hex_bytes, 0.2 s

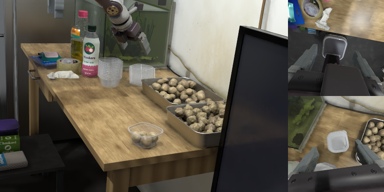R -4 304 1396, 38 74 55, 82 0 -57, 94. L -289 195 1338, 0 100 0, 43 0 -90, 94. Camera 454, 3 33 94, 100 -9 0

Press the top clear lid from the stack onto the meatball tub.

7598028B88008008000007FF8038F4800800800000
